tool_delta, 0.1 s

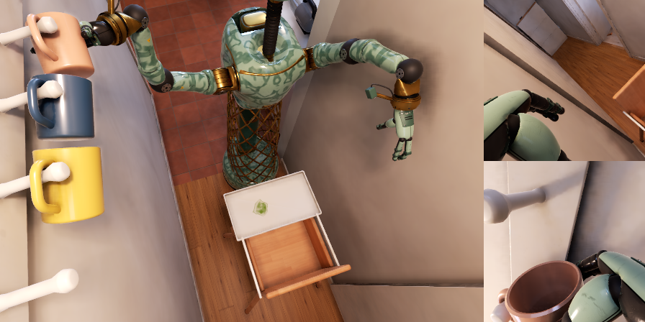R -308 376 385, 11 -54 -83, -94 21 -26, 77, tips 12 -6 104, 17 86 105, 3 82 106. L 417 693 359, 0 100 0, -30 0 95, 81, tips 13 10 103, 18 -89 104, 3 -90 105. Camera 1974, 1 92 40, 100 -2 0

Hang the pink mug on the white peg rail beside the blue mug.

R500500500500500500503t500495498i500507497m500510499 L500501500
